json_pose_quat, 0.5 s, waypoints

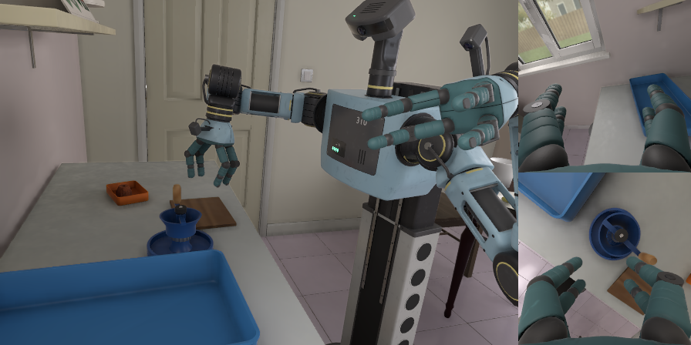R 470 -70 198, 15 4 -99, 54 -84 5, 59, tips 19 -38 131, 19 37 131, -19 37 131, -19 -37 131. L 413 439 423, 97 0 -22, -6 -96 -26, 112, tips 19 66 131, 19 -66 131, -19 -66 131, -19 66 131. Base. Camera 757 735 495, -44 -84 -31, -89 44 7
{"right": {"position": [0.470, -0.070, 0.198], "rotation": [0.001, 0.956, 0.284, 0.080], "gripper": 0.059, "thumb": [0.019, -0.038, 0.131], "index": [0.019, 0.037, 0.131], "middle": [-0.019, 0.037, 0.131], "ring": [-0.019, -0.037, 0.131]}, "left": {"position": [0.413, 0.439, 0.423], "rotation": [0.084, -0.775, 0.104, -0.618], "gripper": 0.112, "thumb": [0.019, 0.066, 0.131], "index": [0.019, -0.066, 0.131], "middle": [-0.019, -0.066, 0.131], "ring": [-0.019, 0.066, 0.131]}, "base": [0.000, 0.000, 0.000]}

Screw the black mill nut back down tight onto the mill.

{"right": {"position": [0.411, -0.058, 0.200], "rotation": [0.001, 0.883, 0.438, 0.169], "thumb": [0.019, -0.037, 0.131], "middle": [-0.019, 0.038, 0.131], "ring": [-0.019, -0.038, 0.131]}}
